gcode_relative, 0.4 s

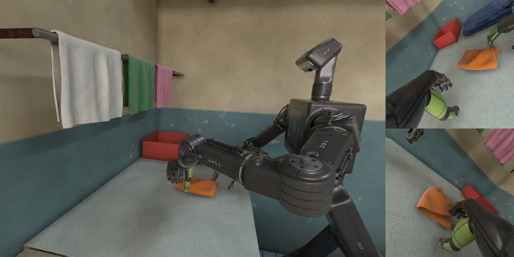R 375 -22 38, 36 -6 -93, 92 -15 37, 67, tips 15 7 124, 21 89 126, 4 88 126, -13 87 122, -28 90 109. L 506 227 132, 5 -7 -100, -61 79 -9, 49, tips 14 -15 125, 21 -79 125, 4 -79 125, -13 -80 121, -28 -82 109. Base. Camera 324 858 487, 23 -95 -21, -97 -24 4

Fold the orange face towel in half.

T1 G91 G1 X6.3 Y5.1 Z11.3 A-1.3 B-7.9 C0.6 S67.9
T1 M100 (index) 0.5 -0.8 -1.0
T1 M100 (middle) 0.8 0.9 -0.8
T2 G91 G1 X0.0 Y0.0 Z0.0 A0.0 B0.0 C0.0 S49.4
